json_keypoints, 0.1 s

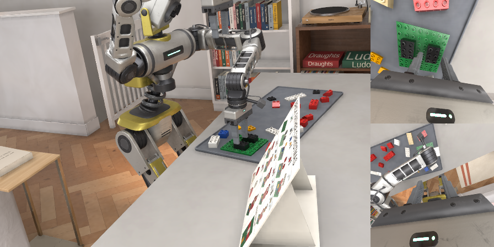R 396 -75 429, 0 0 -100, 0 -100 0, 46. L 435 -68 54, 0 0 -100, 2 -100 0, 46. Base. Camera 1234 -1235 717, -62 69 -38, 77 62 -13
{"right": {"points": [395.9, -75.3, 548.9, 396.2, -42.1, 428.9, 396.1, -108.1, 428.8]}, "left": {"points": [434.8, -68.7, 173.8, 435.4, -101.5, 53.7, 433.8, -35.2, 53.9]}, "base": [0.0, 0.0, 0.000]}

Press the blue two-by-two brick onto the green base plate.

{"right": {"points": [396.3, -75.3, 548.7, 396.5, -42.1, 428.8, 396.4, -108.1, 428.7]}, "left": {"points": [434.8, -47.6, 180.8, 431.7, -80.2, 60.7, 437.6, -14.1, 60.9]}}
